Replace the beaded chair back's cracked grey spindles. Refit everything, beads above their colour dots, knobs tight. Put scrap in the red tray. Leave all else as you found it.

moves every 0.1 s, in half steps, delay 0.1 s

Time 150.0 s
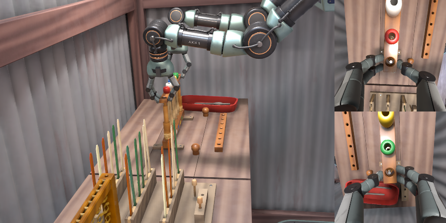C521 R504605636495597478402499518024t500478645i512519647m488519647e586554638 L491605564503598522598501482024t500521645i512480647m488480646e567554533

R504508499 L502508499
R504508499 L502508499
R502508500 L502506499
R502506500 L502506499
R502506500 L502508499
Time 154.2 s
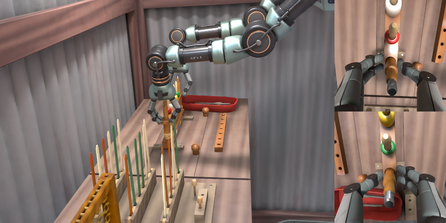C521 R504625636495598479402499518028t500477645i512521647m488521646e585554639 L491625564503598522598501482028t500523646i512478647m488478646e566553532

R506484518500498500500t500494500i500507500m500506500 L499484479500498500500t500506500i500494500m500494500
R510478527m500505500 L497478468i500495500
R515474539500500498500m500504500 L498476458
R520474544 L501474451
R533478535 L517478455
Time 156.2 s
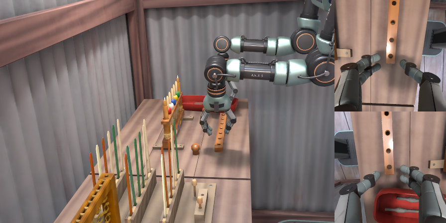C521 R549635628496598479402500518041t500470645i512528647m488528646e630577627 L536635556503598522599500483040t500529646i512472647m488472646e612577528

hold
hold
R502504499 L502504500
R502514499498500500500 L502514499
R500526500 L500526498
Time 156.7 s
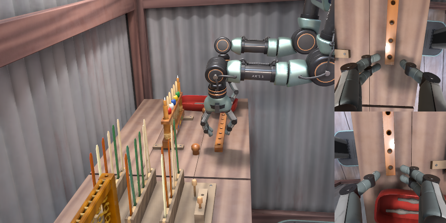C521 R550637628496598479402500518041t500470645i512528647m488528646e630577627 L536637556504597522599500483040t500529646i512472647m488472646e612577528

R500534500 L500534498498502500500
R500538498 L498538500
R500538498 L500538500
R502532500 L502532499
R502524500 L502524499
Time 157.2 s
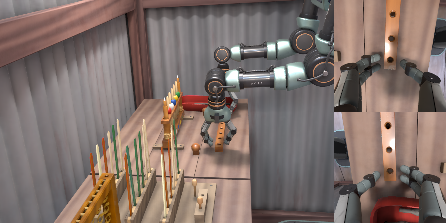C521 R549647628497598478402500518041t500470645i512528647m488528646e629577628 L536647555504598521598500482040t500529646i512472647m488472646e611577527

R502514499 L500514498
R502508499 L500508498
hold
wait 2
Rt500504500i500494499m500496500 Lt500494500i500506500m500504501
hold
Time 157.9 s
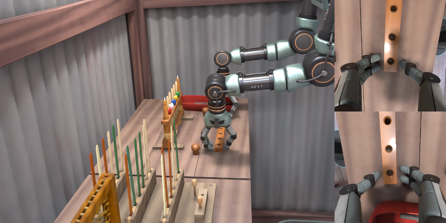C521 R549649628496598478402500518041t500470645i512528647m488528646e629577628 L536649555504598521598500482040t500529646i512472647m488472646e610576527

Rt500504500i500495500m500496500 Lt500494500m500505500
Rt500504500i500496500m500496500 Lt500494500i500506500m500506500
Rt500504500i500496500m500496500 Lt500494500i500506500m500506500
Rt500504500i500495500m500496500 Lt500494500i500506500m500506500
Rt500504500i500496500m500496500 Lt500497499i500502499m500502499
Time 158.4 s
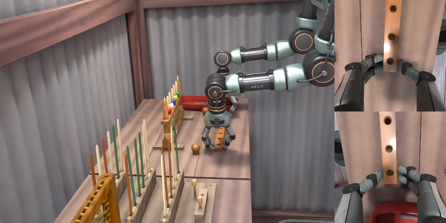C521 R549649628496598478402500518028t500477645i512521646m488522646e629577628 L536649555504598521598500482025t500521646i512479647m488478647e610576527

Rt500499500i500501500m500496500 Lt500493497i500505498m500505498
Rm500499500 Lt500489496i500508497m500508497
Rt500505499i500496499m500498499 L502498500t500488495i500510497m500509497
Rt500510497i500493498m500496498 Lm500509497
Rt500513496i500491497m500493498 L502498500
R502496500 L502496500i500510497
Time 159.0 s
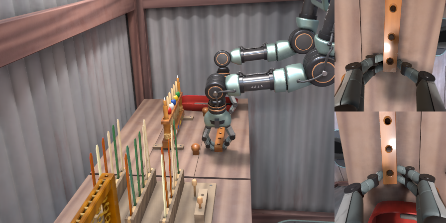C521 R549649628496598478402500518024t500479645i512520646m488520646e629577628 L536649555504598521598500482024t500520645i512479647m488479647e610577527

R502494500t500510497i500491498 L502494500
R500486500 L500486500
R496478501 L496478501
R487466501 L489466502
R481456504 L481454504
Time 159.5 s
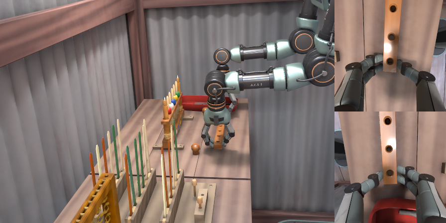C521 R548645628496598478402500518024t500479645i512520647m488520646e628576628 L535645556504598521598500482024t500520645i512479647m488479647e610576527

R470444505 L472444506
R461434507 L461436507
R455428508 L455430508
R449424508 L448424510
R444422509 L446420510
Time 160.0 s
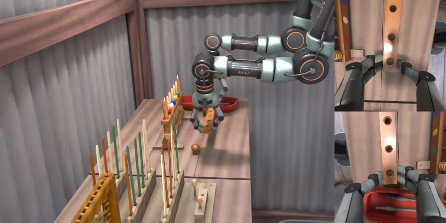C521 R537627630496598478402500518024t500479645i512520647m488520646e618574630 L523628558504598521598500482024t500520645i512479647m488479647e599574530

R446424510 L448422510
R446424510 L448424510
R446422512 L446422512
R448428510 L448428510
R449438508 L451438509
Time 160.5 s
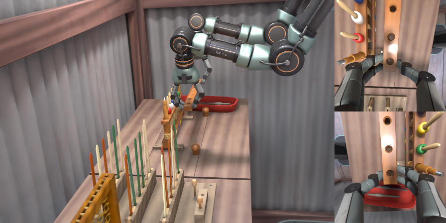C521 R521607633496598478402500518024t500479645i512520647m488520646e601566633 L508607560504598521598500482023t500520645i512479647m488479647e582566532

R451452509 L453452509
R454464510 L454462510
R459474509 L457474508
R464486506 L463486508
R470494505 L470494505
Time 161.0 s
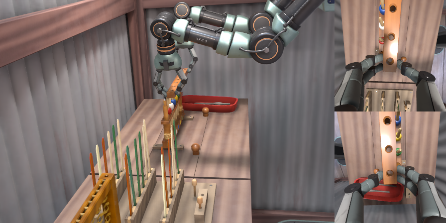C521 R509599635497598478402501518024t500479645i512520647m488520646e590558636 L496599563504598521598500482023t500520645i512479647m488479647e572559533

R476498505 L478498505
R485498503 L485498503
R491498502 L491498502
R496498501 L496498501
R500498500
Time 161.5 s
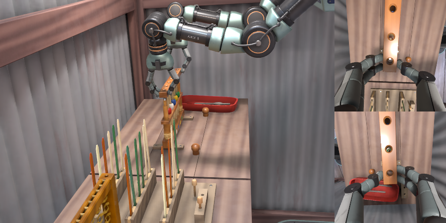C521 R504599636497598478402500518024t500479645i512520647m488520646e584553638 L491599564504598521598500482023t500520645i512479647m488479647e566553533

hold
hold
hold
R502500499t500515494i500486495m500488496 L504500499t500484494i500515495m500513496
R504502499501498502500t500520492i500483493m500485494 L504504499501500502500t500479491i500518493m500517494
R505506497501498504500 L504506499501500504500i500519493
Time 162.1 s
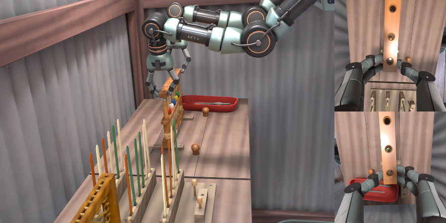C521 R504600636496598479401500517023t500479645i512519646m488519646e585553638 L491600564503598521598501482023t500520645i512480647m488480646e566554533

R503508497t500521492i500483494m500485495 L505508497i500518493
R502508499 L504508499
R502508499m500485495 L502508500
R502508500 L502508500
R504508501 L502508500
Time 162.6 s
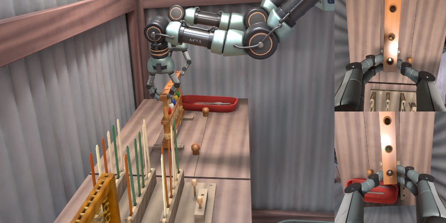C521 R504603636495598479401498517023t500479645i512519646m488519646e586554637 L491603563502598521598502482023t500520645i512480647m488480646e567555533

R504508499 L504508501
R504508499 L504506499
R502508499 L504508499
R502508499 L502508499
R502510500 L502510500
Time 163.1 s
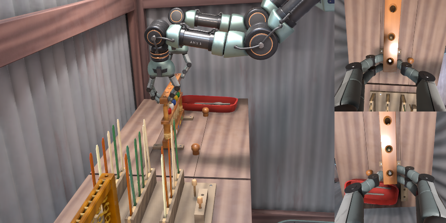C521 R504605636495598479401498517023t500480645i512519646m488519646e586555637 L491605563502598522598502482023t500520645i512480647m488480646e568555533

R504510499 L502510500
R504510499 L504508501
R502510499 L504508499
R502510499 L504510501
R502508499 L502510500
